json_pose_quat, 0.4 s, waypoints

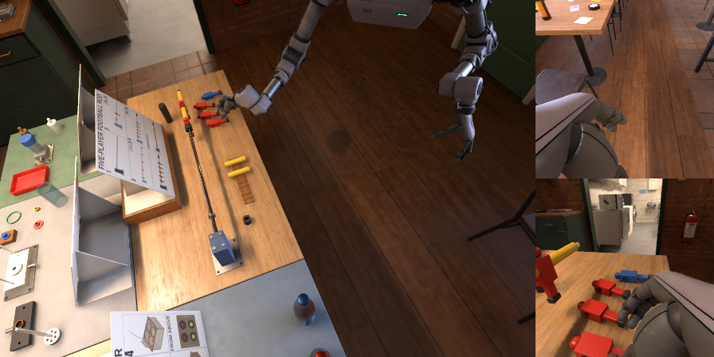R 417 -589 912, 37 -47 -80, -78 -63 2, 39, tips 15 20 124, 23 73 125, 5 74 125, -11 40 66, -27 38 60. L 301 346 915, 29 -42 -86, -35 -88 31, 96, tips 15 12 123, 26 -105 124, 5 -106 125, -16 -106 122, -40 -102 103. Base. Camera 1223 150 1873, -47 -33 -82, -42 90 -11
{"right": {"position": [0.417, -0.589, 0.912], "rotation": [0.143, 0.857, -0.407, 0.281], "gripper": 0.039, "thumb": [0.015, 0.020, 0.124], "index": [0.023, 0.073, 0.125], "middle": [0.005, 0.074, 0.125], "ring": [-0.011, 0.040, 0.066], "little": [-0.027, 0.038, 0.060]}, "left": {"position": [0.301, 0.346, 0.915], "rotation": [0.192, 0.953, -0.148, 0.182], "gripper": 0.096, "thumb": [0.015, 0.012, 0.123], "index": [0.026, -0.105, 0.124], "middle": [0.005, -0.106, 0.125], "ring": [-0.016, -0.106, 0.122], "little": [-0.040, -0.102, 0.103]}, "base": [0.000, 0.000, 0.000]}

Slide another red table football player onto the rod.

{"right": {"position": [0.435, -0.611, 0.870], "rotation": [0.139, 0.854, -0.409, 0.290], "thumb": [0.015, 0.019, 0.124], "index": [0.023, 0.074, 0.125], "ring": [-0.012, 0.040, 0.066]}, "left": {"position": [0.301, 0.345, 0.915], "rotation": [0.193, 0.953, -0.148, 0.182]}}
